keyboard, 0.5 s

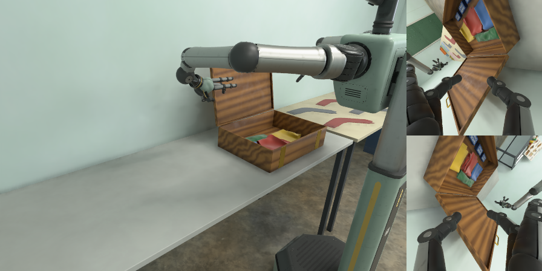R 616 347 1707, -65 50 -58, 11 -69 -72, 48, tips 0 -34 145, 23 99 132, 0 32 146, -23 103 129. L 73 349 1260, 61 52 59, -74 65 19, 47, tips 0 34 145, 23 -102 129, 0 -31 146, -23 -100 131. Base. Camera 684, 1 41 91, 100 -2 0

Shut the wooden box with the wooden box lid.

R> a27 r20 w32 k14 e11 l1 x10 thumb 0 4 0 middle 0 -5 0 ring 0 0 -1 L> a26 r19 w33 k3 q11 l15 x5 thumb 0 -1 0 index 0 -1 -1 middle 0 -2 0
